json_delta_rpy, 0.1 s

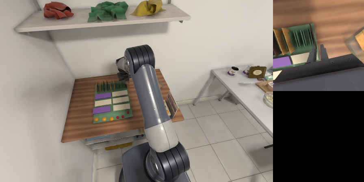R 662 33 82, 19 -11 -98, 4 -99 12, 16. Base. Head -16 50. Camera 16 133 741, 62 -17 -77, -27 -96 0

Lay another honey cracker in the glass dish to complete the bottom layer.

{"arm": {"position": {"x": 8.2, "y": 25.0, "z": -2.3}, "rotation": {"roll": 1.6, "pitch": -0.1, "yaw": -2.1}}}
